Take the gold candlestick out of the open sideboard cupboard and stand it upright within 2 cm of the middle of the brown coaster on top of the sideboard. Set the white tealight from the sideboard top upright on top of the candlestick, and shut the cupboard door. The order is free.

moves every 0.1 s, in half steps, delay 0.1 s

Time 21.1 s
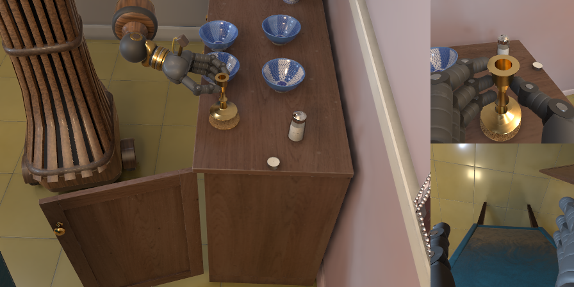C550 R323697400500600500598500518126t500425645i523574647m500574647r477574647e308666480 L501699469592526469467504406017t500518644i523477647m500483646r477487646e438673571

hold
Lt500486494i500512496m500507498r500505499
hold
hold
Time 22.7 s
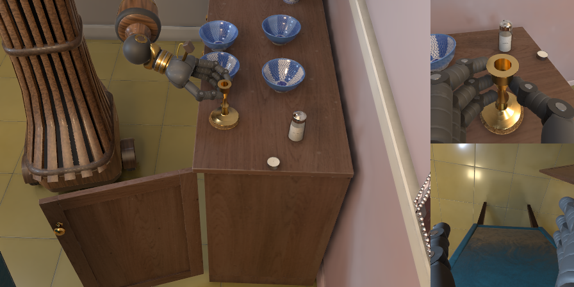C550 R323697400500600500598500518126t500425645i523574647m500574647r477574647e308666480 L501705469589535472468505405016t500517644i523477647m500483647r477488646e439673570

L498508500
L500498500
L500496502
hold
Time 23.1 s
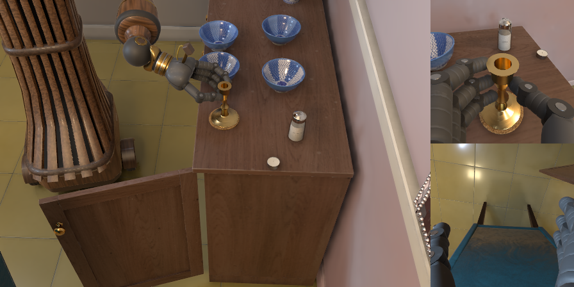C550 R322697400500600500598500518126t500425645i523574647m500574647r477574647e308666480 L501705469589535471468505405016t500516644i523477647m500483647r477488646e439673569

hold
hold
hold
L500500500i500507498
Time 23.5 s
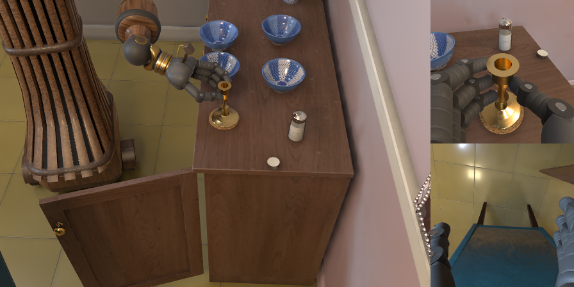C550 R323697400500600500598500518126t500425645i523574647m500574647r477574647e308666480 L501705469589535472468505405016t500516644i523477647m500483647r477488646e439673570

Lt500491497i500505499m500502500r500498501
Lt500507504i500483504m500486504r500484505
Lt500534507i500453500m500468505r500440501
Lt500549504i500429485m500453501r500419486
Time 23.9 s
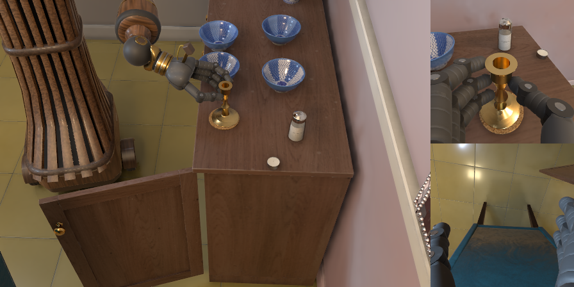C550 R323697400500600500598500518126t500425645i523574647m500574647r477574647e308666480 L501705469589535471468505405025t500519646i523468650m500476649r477479650e439673569

Lt500547499i500441480m500460496r500432479
Lt500533495m500473494
Li500487491r500485489
Lt500510496i500494495r500493495
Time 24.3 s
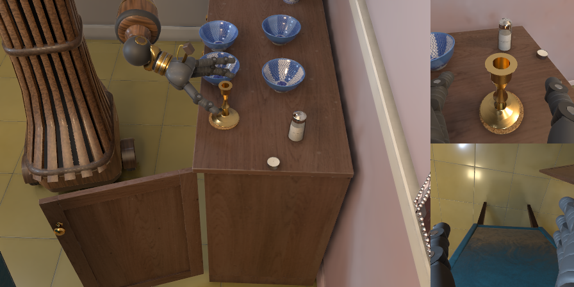C550 R323697400500600500598500518126t500425645i523574647m500574647r477574647e308666480 L501705469589535471468505405120t500568648i523401633m500430648r477402633e439673569

Lm500499499
L488494498502496502500t500495498m500509500
L472488489503490505500t500490499m500512500
L452488471503482509500t500489499m500512500
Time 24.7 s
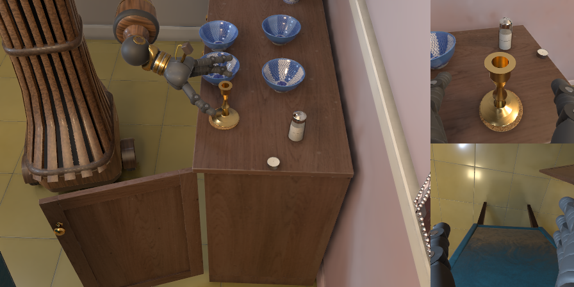C550 R323697400500600500598500518126t500425645i523574647m500574647r477574647e308666480 L500705468590536474470505405119t500569646i523397629m500433647r477398629e438673569

L436492450504474511500t500491500m500511500
L443498425506470513500t500493500m500511500
L465506404505472515500t500494500m500512500
L494514397505478517500t500494500m500511500
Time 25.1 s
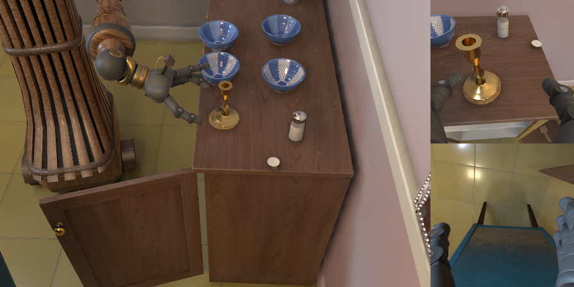C550 R322697400500600500598500518126t500425645i523574647m500574647r477574647e308666480 L488704455589544493488507401094t500559645i523397629m500447647r477398629e422679548

L518518400503482519500t500493500m500511500
L546518415501484518500t500492500m500505500
L571518432501488518500t500491500m500505500
L590518453499494518500t500491500
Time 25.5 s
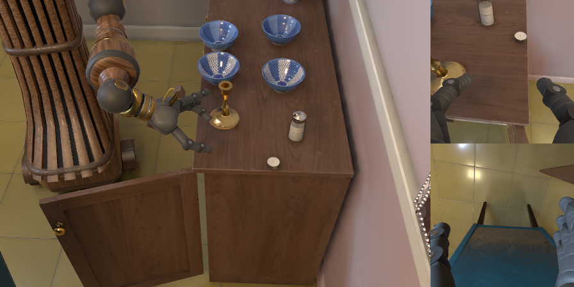C550 R323697400500600500598500518126t500425645i523574647m500574647r477574647e308666480 L494708435583555506501509400076t500552646i523397629m500458647r477398629e427674518

L600520473497496518500t500491499
L600518488497496518500t500498499i500501501m500508499r500501501
L594514495497498516500i500501500m500501500r500499500
L576510497498500512500t500498500m500502500
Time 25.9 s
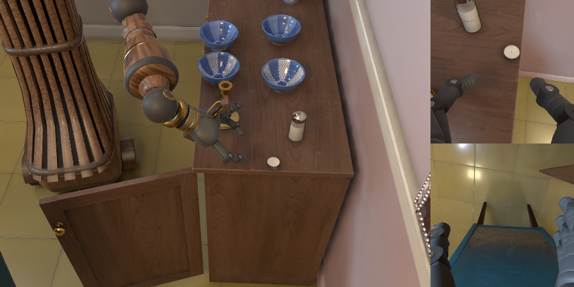C550 R323697400500600500598500518126t500425645i523574647m500574647r477574647e308666480 L516713430575566508505507400063t500544645i523398629m500463646r477398629e444665506

L549506501497500508500t500496500i500499499m500497500
L524502500497500506500i500498498
L510500502t500498500
Li500496496
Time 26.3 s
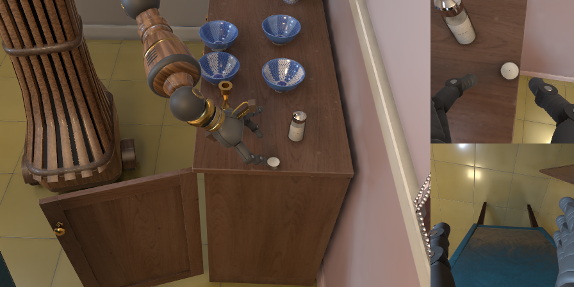C550 R323697400500600500598500518126t500425645i523574647m500574647r477574647e308666480 L525714430571570507505506400063t500542645i523401632m500461646r477398630e452660504

Li500497498
Li500496496m500501500
L507510497t500495500m500505500
L519524493i500498498
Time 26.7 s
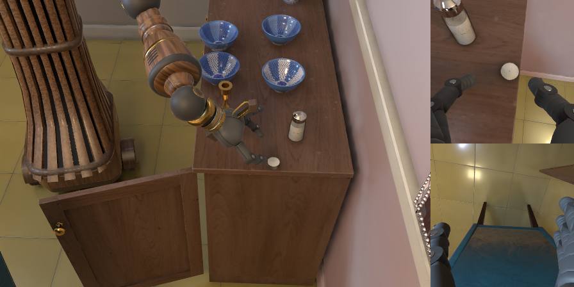C550 R323697400500600500598500518126t500425645i523574647m500574647r477574647e308666480 L525715430571570507504506400062t500542645i523399631m500461646r477398630e452660504

L526534491500500498500t500495500m500505500
L526536489t500495500m500504500
L520532491t500499500m500501500r500499499
L513524496t500494499i500502502m500509499r500501500
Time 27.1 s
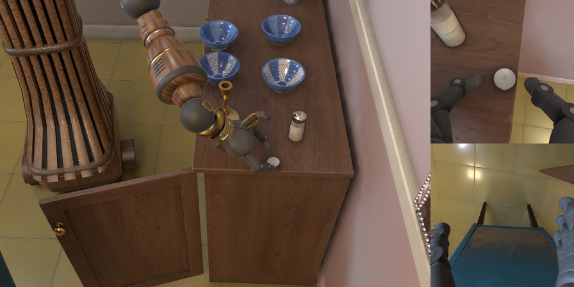C550 R323697400500600500598500518126t500425645i523574647m500574647r477574647e308666480 L531722428572569508505506400051t500536645i523397629m500467646r477398630e453655497

L506518501t500497500i500499500m500501500r500499499
L504514503t500493499i500502501m500509498r500499499
L502510500t500499500i500500499m500498500r500496496
L500504500i500499499m500497501
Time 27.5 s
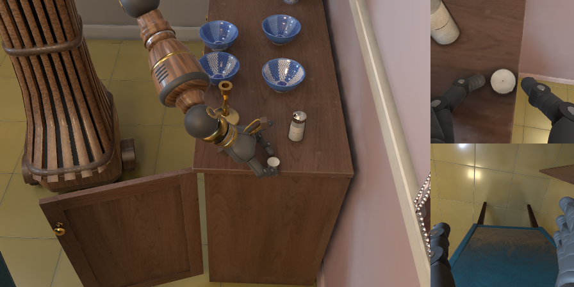C550 R323697400500600500598500518126t500425645i523574647m500574647r477574647e308666480 L532726428572569508505506400041t500532644i523400631m500473645r477401632e454651493

hold
hold
Lm500501500r500497497
L502498500t500496501i500498498m500505500
L504500501
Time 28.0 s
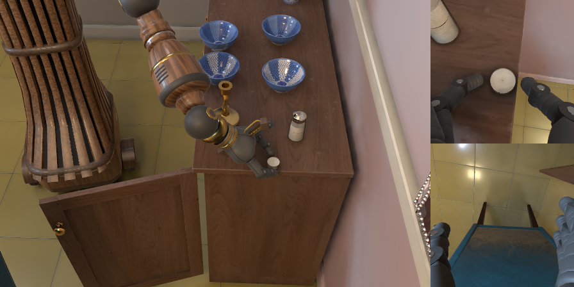C550 R323697400500600500598500518126t500425645i523574647m500574647r477574647e308666480 L532727428572569507504506400045t500532644i523399631m500469647r477401632e454651492

Lt500495500m500505500
Lt500495500m500505500
L500498500t500494500m500505500
Lt500495500m500505500
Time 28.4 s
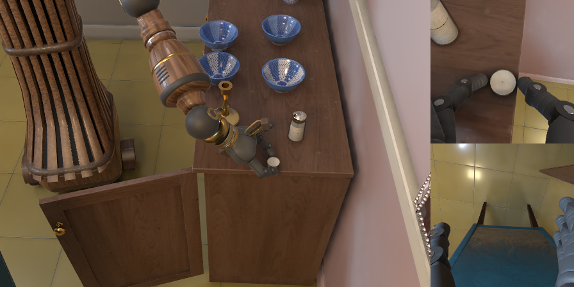C550 R323697400500600500598500518126t500425645i523574647m500574647r477574647e308666480 L533727428572569508504506400035t500528645i523400631m500475647r477401633e454650492

Lt500495500m500505500
Lt500499500m500501500
Lt500496499i500498499m500506498r500497497
Lt500493498i500501501m500511496r500500499
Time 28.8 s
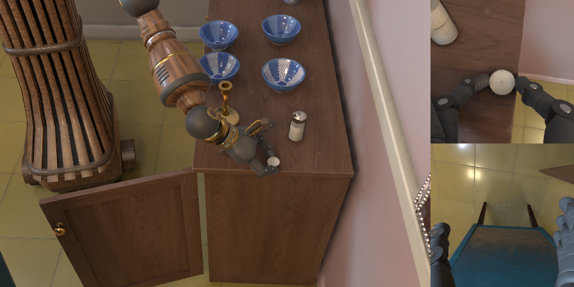C550 R323697400500600500598500518126t500425645i523574647m500574647r477574647e308666480 L533727427572569507504506400028t500524645i523400631m500478647r477402633e454650492

Lt500491497i500506504m500514495r500503503
Li500506505r500505504
Lt500490497i500506505r500505504
Li500507505r500506504
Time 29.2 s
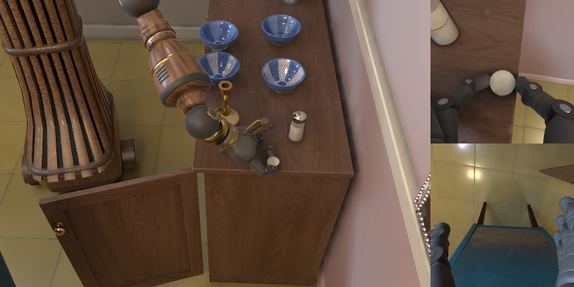C550 R323697400500600500598500518126t500425645i523574647m500574647r477574647e308666480 L533726428572569508505506400026t500523645i523404635m500479646r477404635e454650492

Lt500491497m500513496r500506504
L500498500
L500490500i500505503r500507504
L502480500i500506503r500507504
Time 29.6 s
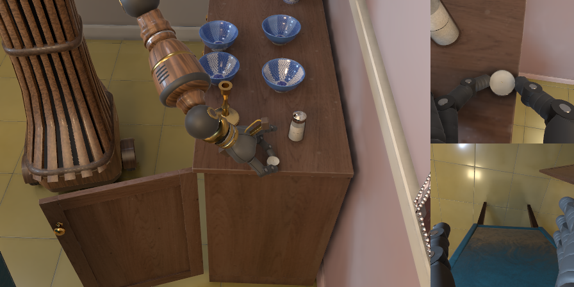C550 R322697400500600500598500518126t500425645i523574647m500574647r477574647e308666480 L533726428572569508505507400026t500523645i523411640m500479646r477408638e454650492

L502472502r500507504
L500472502i500505502r500507504
L500480500i500505502r500506503
Li500505502
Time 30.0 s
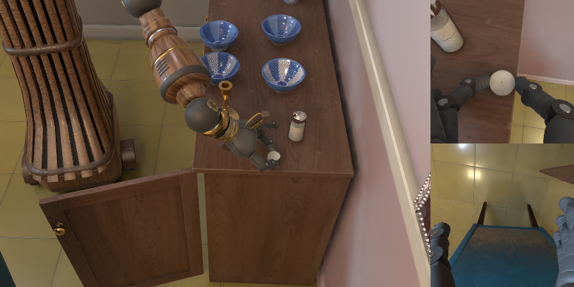C550 R323697400500600500598500518126t500425645i523574647m500574647r477574647e308666480 L533721428572569507504506400026t500523645i523418643m500479646r477417643e455653496

hold
Lr500503501
L500496502
L495488507
L492476513
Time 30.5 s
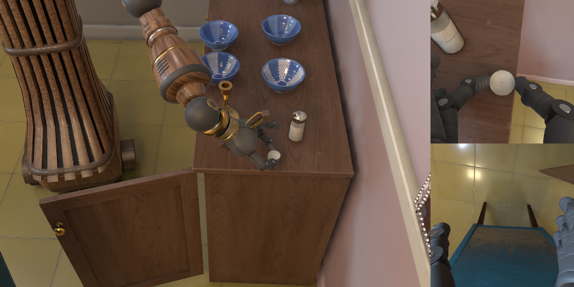C550 R323697400500600500598500518126t500425645i523574647m500574647r477574647e308666480 L533720428572569507504506400026t500523645i523422645m500479646r477422645e455654497

L489460525
L484444534
L476434540500502500500
L474432544500504500500
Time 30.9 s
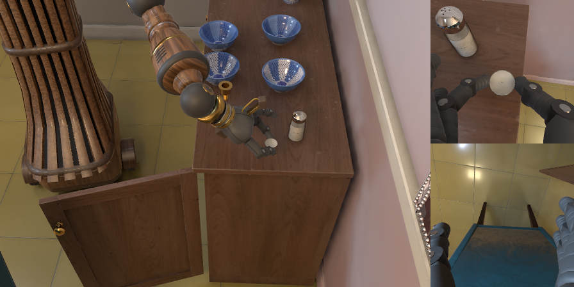C550 R323697400500600500598500518126t500425645i523574647m500574647r477574647e308666480 L530712432572569507504506400026t500523645i523422645m500479646r477423645e456660507

L471434546
L467438547500502500500
L460444550
L456452553
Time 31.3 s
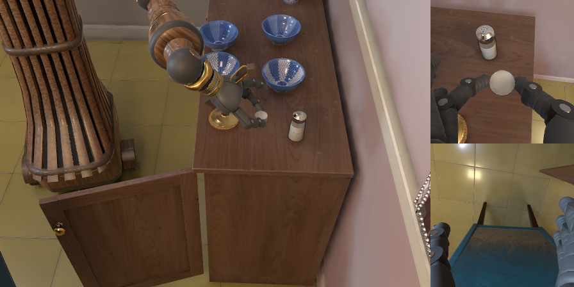C550 R323697400500600500598500518126t500425645i523574647m500574647r477574647e308666480 L523697442572569505501505400026t500523645i523422645m500479646r477423645e459665521

L448464554500500498500
L441476554
L435488553502500500500
L434498551
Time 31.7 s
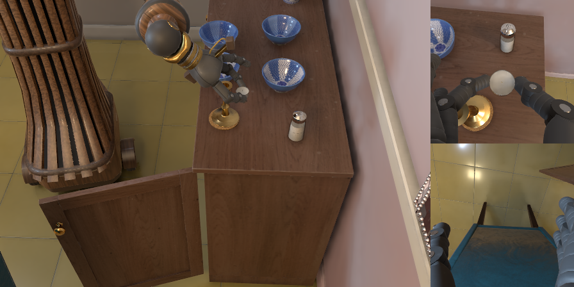C550 R323697400500600500598500518126t500425645i523574647m500574647r477574647e308666480 L512689454572569504501505400026t500523645i523422645m500479646r477423645e458668534

L434506549500500500500
L439510546
L455510535
L472508521
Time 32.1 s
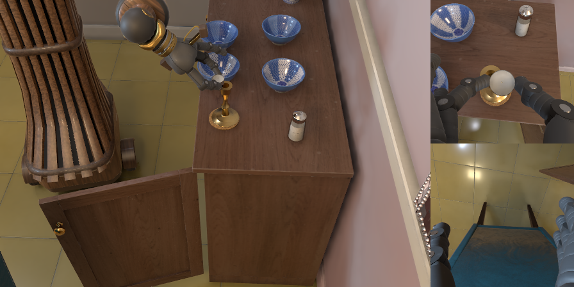C550 R323697400500600500598500518126t500425645i523574647m500574647r477574647e308666480 L497690464572569504500505400026t500523645i523422645m500479646r477423645e450672545

L486504510
hold
hold
L502500500
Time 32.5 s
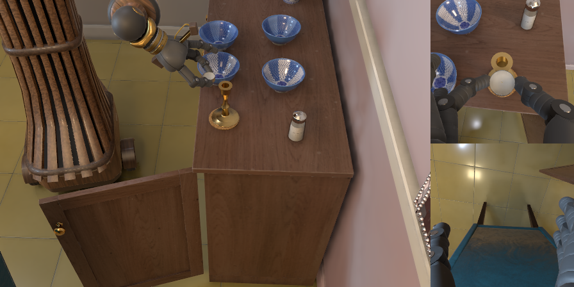C550 R323697400500600500598500518126t500425645i523574647m500574647r477574647e308666480 L493691467572569504500506400026t500523645i523422645m500479646r477423645e446674547

L504500501
L512500500
L522502502
L528502501
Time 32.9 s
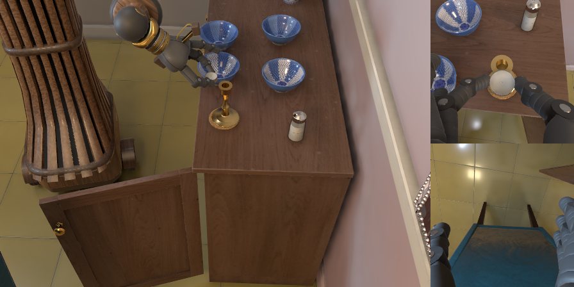C550 R322697400500600500598500518126t500425645i523574647m500574647r477574647e308666480 L495691467572569504500506400026t500523645i523422645m500479646r477423645e448673547

L530502501502500500500
L528504501
L526506503
L518508503
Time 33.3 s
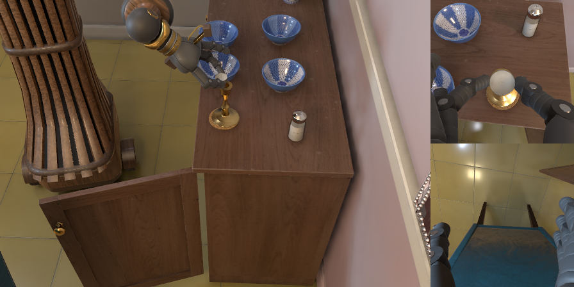C550 R323697400500600500598500518126t500425645i523574647m500574647r477574647e308666480 L502692468572569505500506400026t500523645i523422645m500479646r477423645e455670548

L512510502
hold
hold
hold
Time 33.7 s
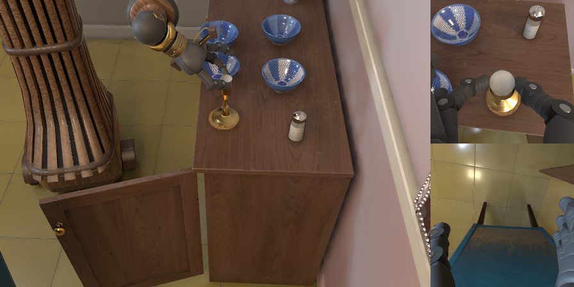C550 R323697400500600500598500518126t500425645i523574647m500574647r477574647e308666480 L504694468572569505500506400026t500523645i523422645m500479646r477423645e457669549

hold
L500500500
hold
L498500500
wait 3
L500502500
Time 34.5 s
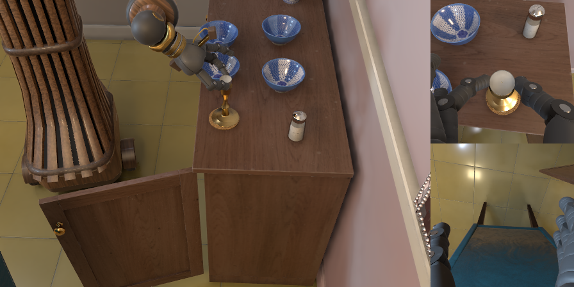C550 R323697400500600500598500518126t500425645i523574647m500574647r477574647e308666480 L504694468572569505500506400026t500523645i523422645m500479646r477423645e457669549

L500506500
L500508502
L500508502
L500508500
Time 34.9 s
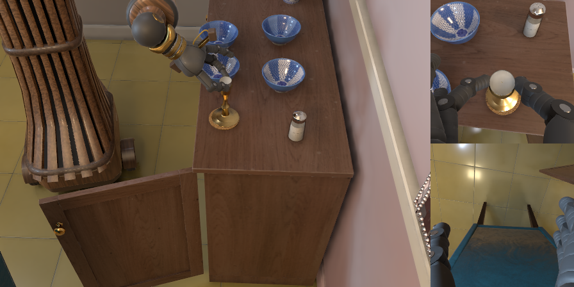C550 R323697400500600500598500518126t500425645i523574647m500574647r477574647e308666480 L504695468572569505500506400026t500523645i523422645m500479646r477423645e456670549

L500508500
L502508500
L500510502
L500500500
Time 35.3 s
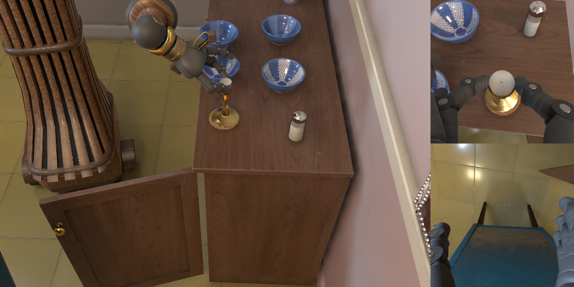C550 R322697400500600500598500518126t500425645i523574647m500574647r477574647e308666480 L504696468572569504500506400025t500522645i523422645m500479646r477423645e456670549

hold
L502498500
hold
hold
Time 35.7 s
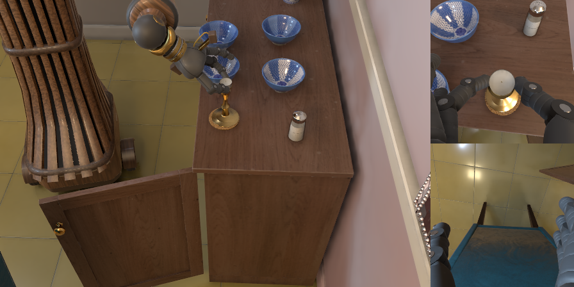C550 R323697400500600500598500518126t500425645i523574647m500574647r477574647e308666480 L504696468572569505500506400025t500522645i523422645m500479646r477423645e456670549

hold
Lt500492498m500510497
Lt500501502i500501501m500503501
Lt500522506i500502501m500481505r500502501
Lt500541503i500503501m500466504r500503501
Lt500547498i500503501m500459500
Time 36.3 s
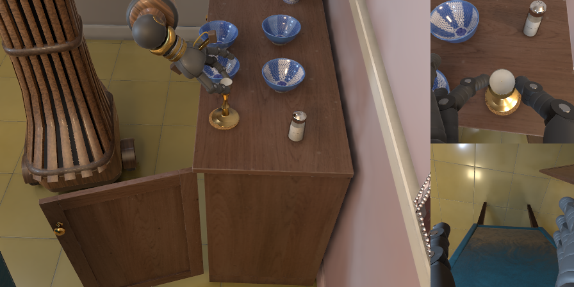C550 R323697400500600500598500518126t500425645i523574647m500574647r477574647e308666480 L504696468572569505500506400034t500527647i523423645m500475649r477423645e456670549

Lt500536495i500502501m500468497r500502501
Lt500519496m500478495
Lt500509497m500487496
Lt500506498
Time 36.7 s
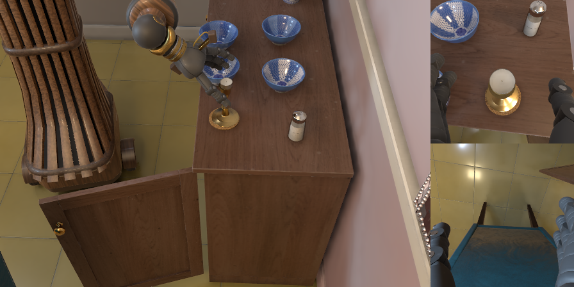C550 R323697400500600500598500518126t500425645i523574647m500574647r477574647e308666480 L504696468572569505500506400121t500571647i523425646m500433649r477425646e456670549

L496500499t500503498m500497499
L483502495495498503500t500502499
L464506485491494506500
L443514469488492510500
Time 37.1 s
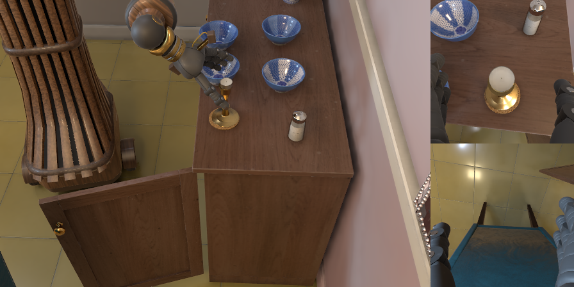C550 R323697400500600500598500518126t500425645i523574647m500574647r477574647e308666480 L502697467571570504501505400126t500575645i523426646m500426646r477426647e455670549

L429518455483490513500
L428522438481490515500
L436522425483492515500
L446522417483494515500
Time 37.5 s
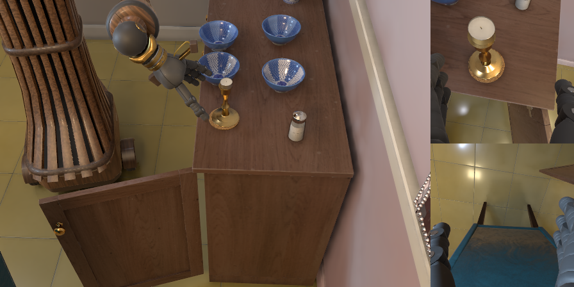C550 R322697400500600500598500518126t500425645i523574647m500574647r477574647e308666480 L488701457565576500508494401126t500576645i523426646m500426646r477426647e440676540

L455520411483494515500
L460520409483496515500
L464522408483496515500
L466524406483496513500
